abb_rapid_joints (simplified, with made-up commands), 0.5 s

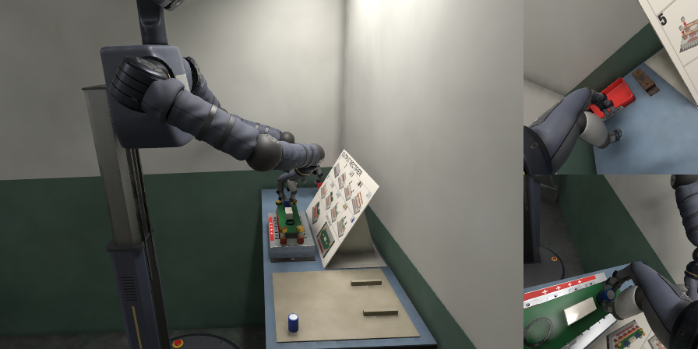R joints 57 -2 -86 58 98 -68 -82, 420 131 973, -2 1 -100, -67 74 2, 16, tips 14 31 124, 25 60 126, 6 63 125, -11 43 56, -22 42 51. L joints 15 52 -30 77 46 -37 15, 540 448 929, 0 1 -100, -100 -3 0, 32, tips 15 -23 124, 24 -70 125, 6 -70 125, -10 -41 66, -21 -39 59. Torso joints 924. Base. Camera 369 -1039 1475, -3 95 -32, 100 2 -4
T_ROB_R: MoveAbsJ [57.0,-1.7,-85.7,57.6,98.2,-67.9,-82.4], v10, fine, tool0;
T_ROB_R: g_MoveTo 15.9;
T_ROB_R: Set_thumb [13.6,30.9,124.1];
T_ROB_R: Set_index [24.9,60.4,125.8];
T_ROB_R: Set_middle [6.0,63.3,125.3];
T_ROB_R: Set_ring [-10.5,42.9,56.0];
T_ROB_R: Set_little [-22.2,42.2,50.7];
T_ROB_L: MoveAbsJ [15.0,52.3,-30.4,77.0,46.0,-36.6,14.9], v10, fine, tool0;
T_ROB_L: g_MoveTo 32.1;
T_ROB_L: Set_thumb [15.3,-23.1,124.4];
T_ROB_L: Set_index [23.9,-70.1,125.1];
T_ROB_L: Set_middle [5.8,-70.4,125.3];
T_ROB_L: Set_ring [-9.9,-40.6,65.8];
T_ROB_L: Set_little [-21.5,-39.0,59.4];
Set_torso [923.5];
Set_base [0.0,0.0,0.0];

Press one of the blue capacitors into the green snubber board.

T_ROB_R: MoveAbsJ [57.3,-1.6,-85.5,58.0,98.2,-68.1,-82.0], v20, fine, tool0;
T_ROB_R: g_MoveTo 32.3;
T_ROB_R: Set_thumb [14.4,21.6,124.1];
T_ROB_R: Set_index [25.2,72.4,125.1];
T_ROB_R: Set_middle [6.0,73.4,124.6];
T_ROB_R: Set_ring [-10.5,41.9,58.0];
T_ROB_R: Set_little [-21.7,41.8,51.1];
T_ROB_L: MoveAbsJ [15.1,52.2,-30.4,76.8,46.0,-36.5,14.7], v10, fine, tool0;
T_ROB_L: Set_thumb [15.7,-23.2,124.4];
T_ROB_L: Set_index [23.8,-71.0,125.1];
T_ROB_L: Set_middle [5.8,-70.3,125.4];
T_ROB_L: Set_ring [-9.9,-40.6,65.7];
T_ROB_L: Set_little [-20.8,-38.9,59.1];
